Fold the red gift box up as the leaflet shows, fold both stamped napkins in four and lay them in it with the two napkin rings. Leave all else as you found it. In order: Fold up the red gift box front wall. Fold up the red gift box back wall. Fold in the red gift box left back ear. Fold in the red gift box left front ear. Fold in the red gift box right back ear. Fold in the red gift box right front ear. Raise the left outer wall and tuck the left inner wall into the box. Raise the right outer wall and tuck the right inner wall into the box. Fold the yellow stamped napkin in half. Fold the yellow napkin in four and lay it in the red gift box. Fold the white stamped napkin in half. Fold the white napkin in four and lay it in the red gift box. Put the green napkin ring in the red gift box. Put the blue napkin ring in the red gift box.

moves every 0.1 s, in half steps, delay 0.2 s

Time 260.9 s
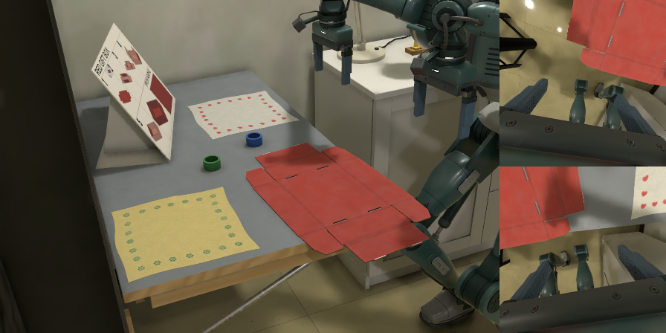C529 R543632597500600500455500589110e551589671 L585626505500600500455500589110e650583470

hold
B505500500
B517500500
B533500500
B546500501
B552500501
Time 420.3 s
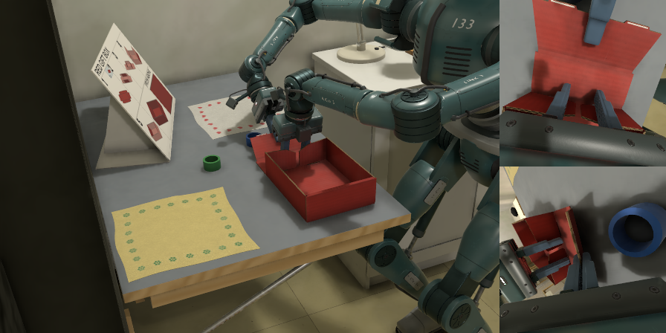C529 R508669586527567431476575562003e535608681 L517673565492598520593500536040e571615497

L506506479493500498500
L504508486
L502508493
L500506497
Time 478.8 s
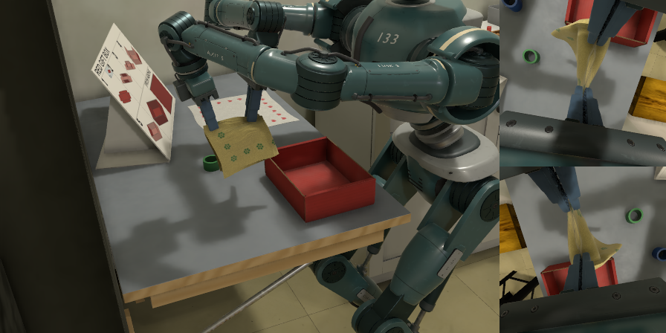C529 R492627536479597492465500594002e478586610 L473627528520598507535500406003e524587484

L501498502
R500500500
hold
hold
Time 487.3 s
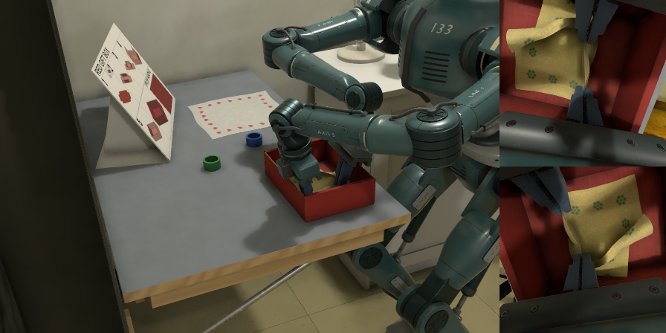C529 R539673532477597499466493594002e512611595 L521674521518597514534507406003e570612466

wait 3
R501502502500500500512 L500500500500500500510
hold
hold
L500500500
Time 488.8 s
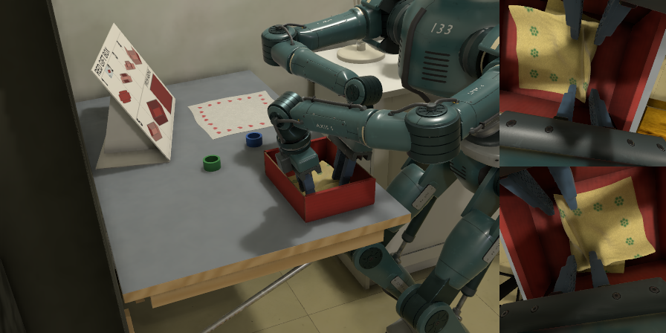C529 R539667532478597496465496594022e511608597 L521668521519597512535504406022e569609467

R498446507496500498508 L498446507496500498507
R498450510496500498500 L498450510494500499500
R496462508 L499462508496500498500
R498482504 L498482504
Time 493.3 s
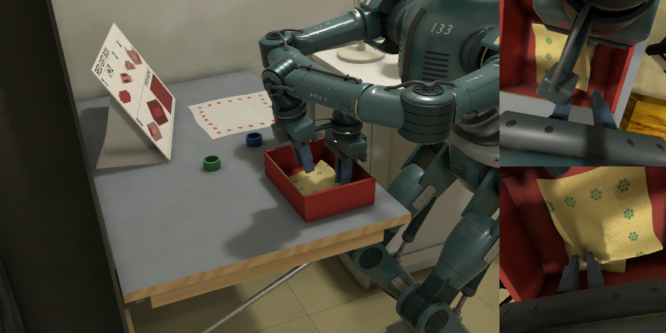C529 R541674534495600498465500594010e510615602 L521654522520598508535500406030e566602470

hold
R500500500500500500497
hold
hold
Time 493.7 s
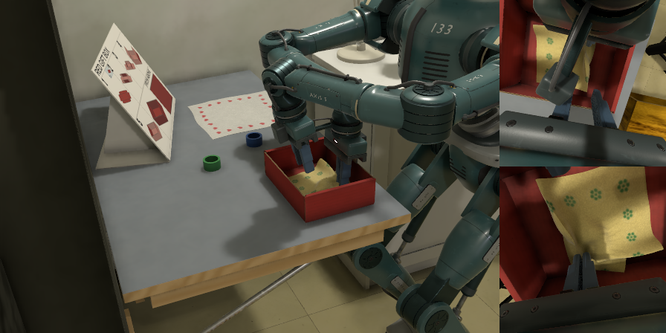C529 R541674534495600498465500594002e510614602 L521654522520598508535500406030e566602470

R500502500500500500506
hold
hold
R500500500
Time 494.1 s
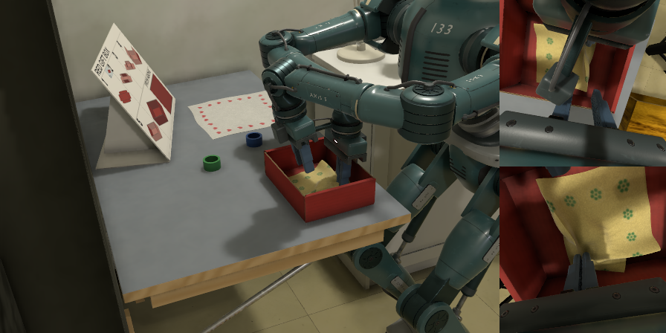C529 R541674534495600498465500594002e510614602 L521654522520598508535500406030e566602470

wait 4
R500498497
R502496493497500500500
R506490488493500498500
R509488485492500496500
R511490481489500496500
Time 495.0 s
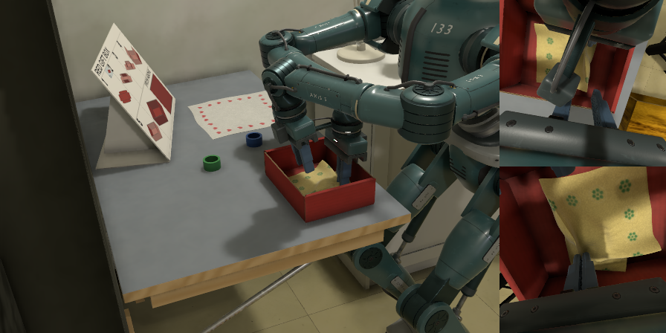C529 R542672533496600496465502594002e510614602 L521654522520598508535500406030e566602470

R512494480489500496500
R512500477489500496500
R515504475492500496500
R514506476492500496500
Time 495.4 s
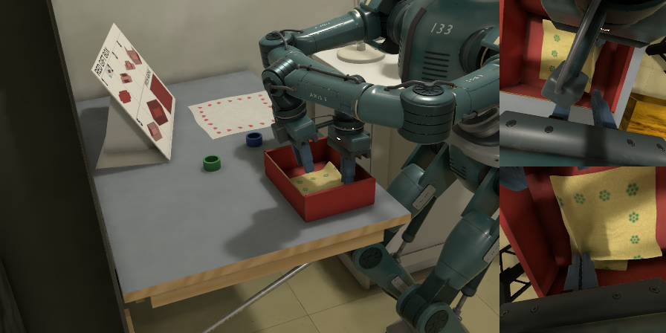C529 R544671529499599488466511593002e511615601 L521654522520598508535500406030e566602470

R512506477490500498500
R507504484493500498500
R505502491496500498500
R503502495
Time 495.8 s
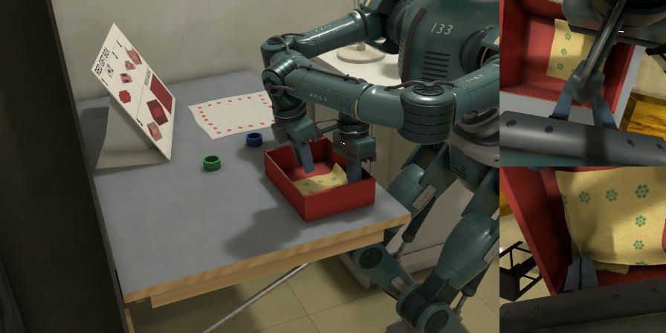C529 R547672524501598483466517593002e512617599 L521654522520598508535500406030e566602470

hold
hold
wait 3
L500504497497500500500
L502510496493500498497
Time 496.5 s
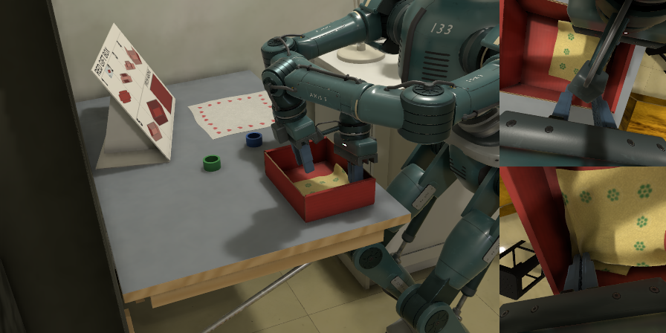C529 R547673523501598482466517592002e512618599 L521654522520598508535500406030e566602470

L505520491487500497500
L507528484483500495500
L511532481481500492500e492498512
L509534482479500494496
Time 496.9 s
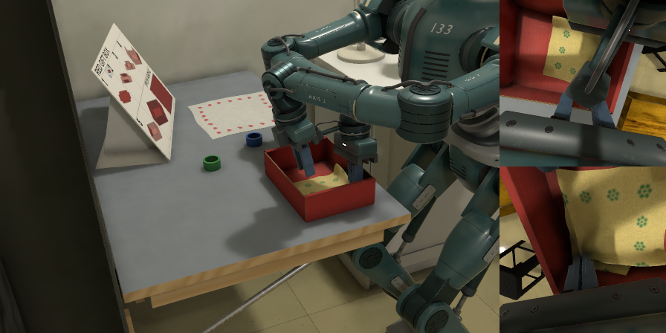C529 R547673523501598482466517592002e512618599 L522658520523597500535492407027e565602471

L509532482481500495500
L509530482482500494500
L506522488486500496500
L502514493492500496500
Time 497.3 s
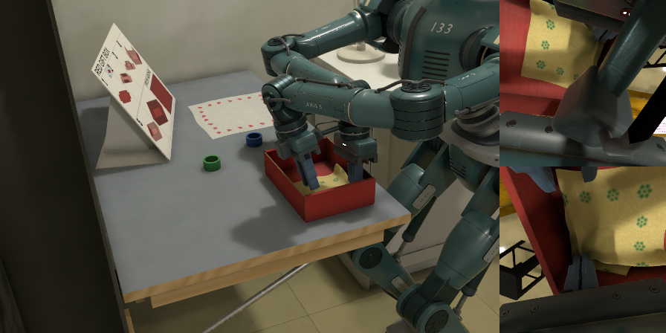C529 R547673523501598482466517592002e512618599 L524665516528595486534477409023e563603474

L502506496496500498500
hold
hold
hold
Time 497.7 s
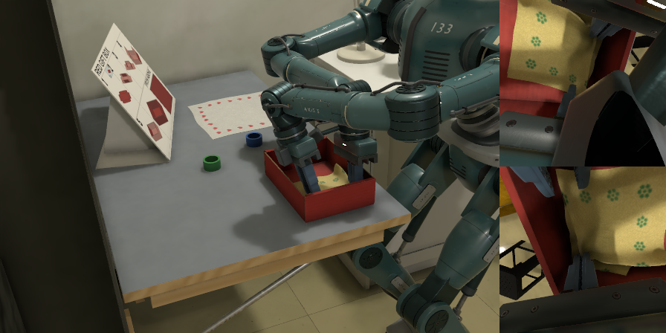C529 R547673523501598482466517592002e512617599 L524667515529594482533472410023e562604475

L500502500
L500506497
L500512497
L502516496
L502518496
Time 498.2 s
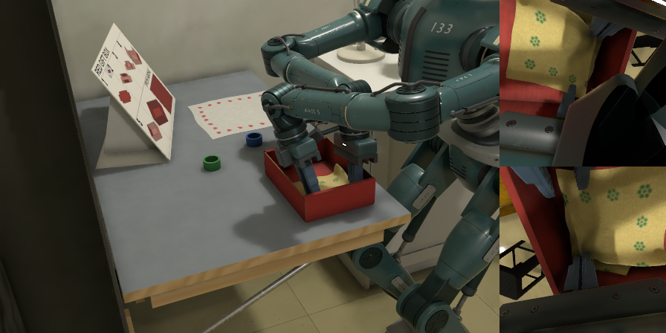C529 R547673523501598482466517592002e512617599 L524668515529594482533472410023e563604475

L502518496
L502514496
L500508497
hold
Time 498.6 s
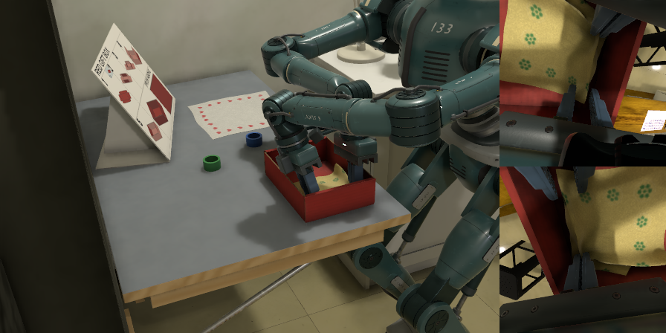C529 R547673523501598482466517592002e512617599 L525672514529594482533472410023e563606474

hold
L500500500500500500496
hold
L500500500500500500496
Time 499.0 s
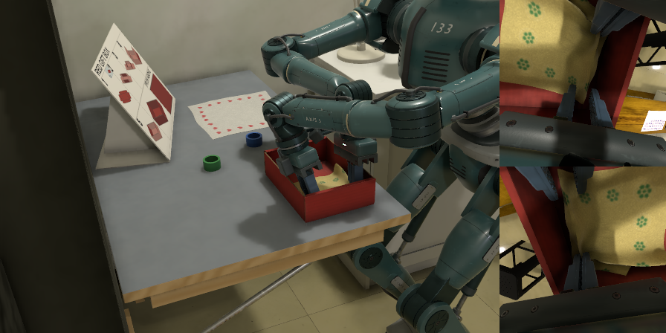C529 R547673523501598482466517592002e512617599 L525672514529594482533472410021e563607474

L500500500500500500496
L500500500500500500496
L500500500500500500496
L500500500500500500497
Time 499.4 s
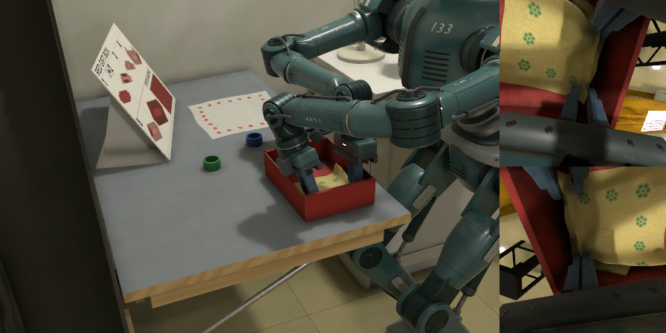C529 R547673523501598482466517592002e512617599 L525672514529594482533472410013e563607474

L500500500500500500497
hold
L500500500500500500497
hold
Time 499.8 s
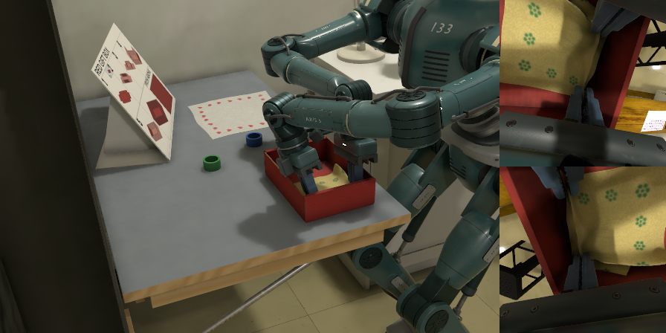C529 R547673523501598482466517592002e512617599 L525672514529594482533472410006e563607474

hold
hold
hold
L500500500500500500506
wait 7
R498494501 L498494501501500502500
R498486504 L498486501503500500500
R497474505500500503500 L498474504506500501500
R495464507 L495466507507500502500
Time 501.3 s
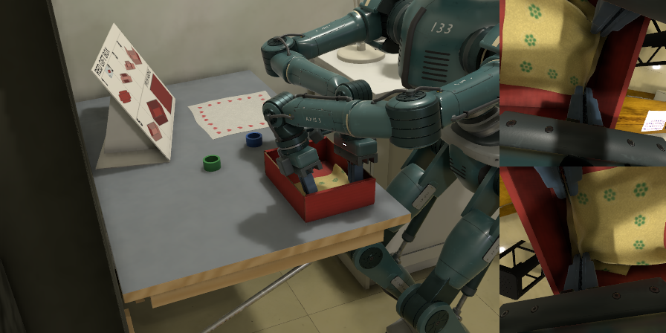C529 R547672524501598482466517592002e511617600 L524671514529594483534473410003e563606474

R493458508500500503500 L495460509508500504500
R492456509500500503500e497486505 L495456509510500502500e505476493
R492452506e495468504 L495452507510500502500
R494450505501500502500e496462501 L497450505510500502500
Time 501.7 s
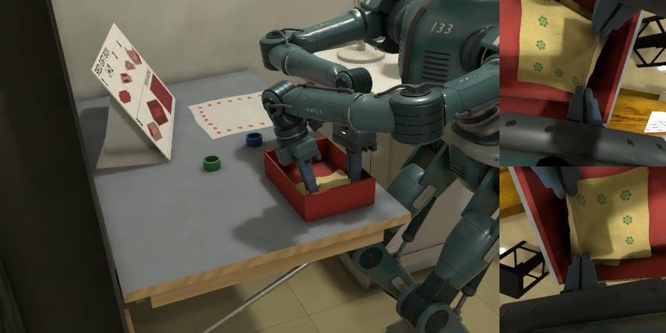C529 R546665525499598482466517592002e511613600 L524665515527595487534478409003e564604473

R497446503504500505500 L497448503510500502500
R500446500508500504500 L497446500510500502500
R500444497511500504500 L499444498510500502500
R497444497511500504500 L500444497510498502500
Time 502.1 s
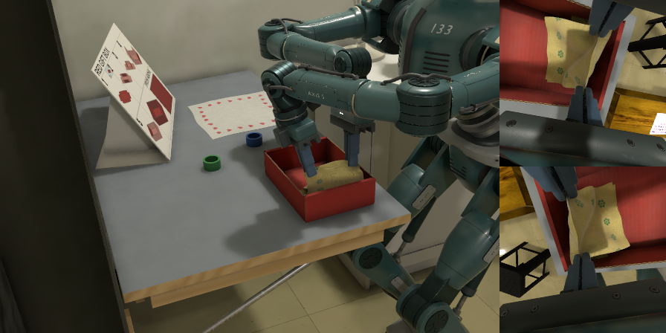C529 R545654526497598483465515592002e510606600 L523654517525597494534485407003e565599471

R499442493508500504500 L502444493508500504500
R502444490507500502500 L502444490507500502500e514470489
R504444486507502502500 L504444486507500502500e516466487
R505446483507502502500 L505446483507500502500e520460486
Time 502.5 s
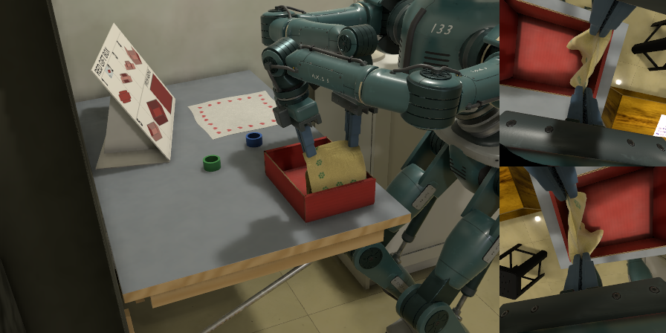C529 R545640525494599490465507593002e513596594 L523640516522597501535493406003e569593468

R505448483505500503500e521454475 L506450482507500502500e520464486
R506454485505500503500e521446481 L506454485e517474492
R504464489504500502500e517458486 L504466489503500500500e511484494
R502478493 L502480493503500500500
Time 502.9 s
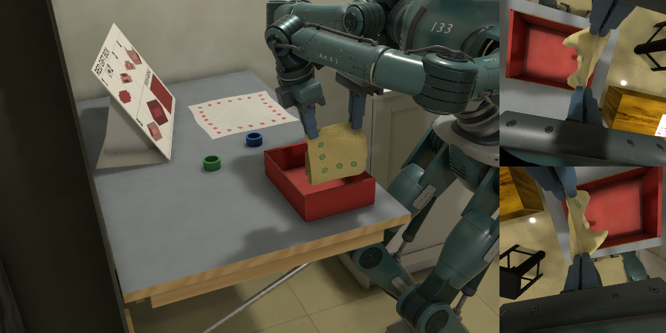C529 R546628522492600495465502594002e517586589 L524629512521598506535499406003e573586465

L500492497
hold
R500500500501500502500
hold
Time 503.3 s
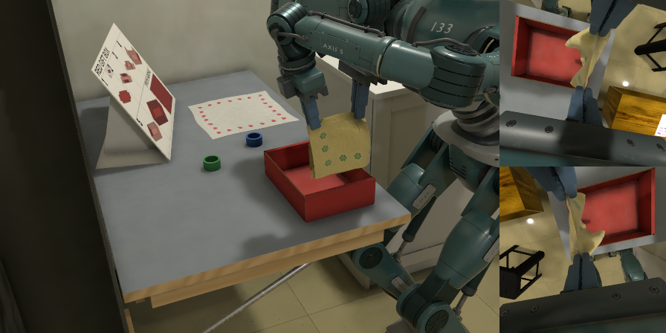C529 R546624521492600497465500594002e518583588 L524625511521598508535500406003e574584465

R500500500500500500500 L500500500
hold
hold
hold
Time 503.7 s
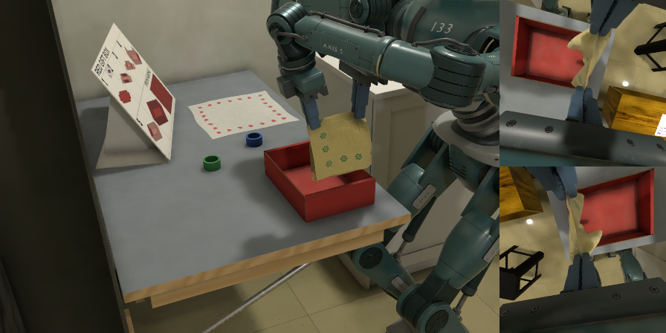C529 R546624521492600497465500594002e518583588 L524625511521598508535500406003e574584465

hold
hold
hold
hold
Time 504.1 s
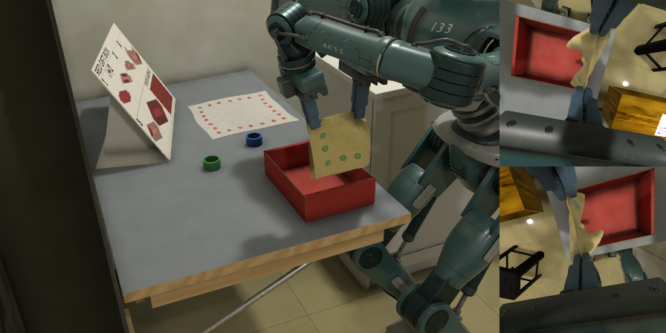C529 R546624521492600497465500594002e518583588 L524625511521598508535500406003e574584465

hold
hold
hold
hold
